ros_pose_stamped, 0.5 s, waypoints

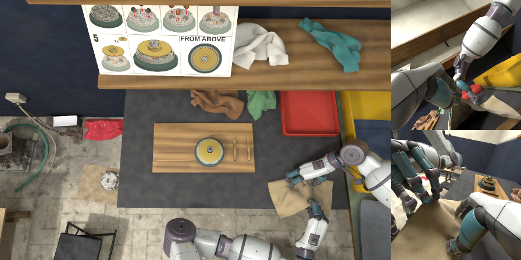R 624 -48 29, -34 -7 -94, -19 98 0, 75, tips 21 10 153, 30 106 155, 5 105 154. L 539 -64 107, 78 -5 -62, -62 4 -79, 0, tips 20 -48 154, 33 -60 154, 6 -63 154. Base. Camera 458 383 1209, 25 5 -97, 19 -98 0
right_pose: {position: {x: 0.6242, y: -0.0484, z: 0.0292}, orientation: {x: 0.096, y: -0.980, z: 0.016, w: 0.176}}
right_gripper: {position: 0.0750}
right_thumb: {thumb_x: 0.0210, thumb_y: 0.0104, thumb_z: 0.1528}
right_index: {index_x: 0.0299, index_y: 0.1060, index_z: 0.1546}
right_middle: {middle_x: 0.0055, middle_y: 0.1055, middle_z: 0.1544}
left_pose: {position: {x: 0.5389, y: -0.0641, z: 0.1074}, orientation: {x: -0.614, y: 0.657, z: -0.319, w: 0.299}}
left_gripper: {position: 0.0000}
left_thumb: {thumb_x: 0.0197, thumb_y: -0.0476, thumb_z: 0.1541}
left_index: {index_x: 0.0325, index_y: -0.0599, index_z: 0.1540}
left_middle: {middle_x: 0.0061, middle_y: -0.0631, middle_z: 0.1538}
base: {forward: 0.0000, left: 0.0000, turn_left: 0.000}

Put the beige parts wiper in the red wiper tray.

right_pose: {position: {x: 0.6241, y: -0.0462, z: 0.0264}, orientation: {x: 0.096, y: -0.980, z: 0.016, w: 0.175}}
right_gripper: {position: 0.0699}
right_thumb: {thumb_x: 0.0210, thumb_y: 0.0145, thumb_z: 0.1528}
right_index: {index_x: 0.0299, index_y: 0.1040, index_z: 0.1546}
right_middle: {middle_x: 0.0055, middle_y: 0.1034, middle_z: 0.1544}
left_pose: {position: {x: 0.5390, y: -0.0642, z: 0.1076}, orientation: {x: -0.613, y: 0.658, z: -0.318, w: 0.299}}
left_thumb: {thumb_x: 0.0239, thumb_y: -0.0727, thumb_z: 0.1451}
left_index: {index_x: 0.0292, index_y: -0.0468, index_z: 0.1486}
left_middle: {middle_x: 0.0058, middle_y: -0.0575, middle_z: 0.1511}
base: {forward: -0.0002, left: 0.0000, turn_left: 0.000}
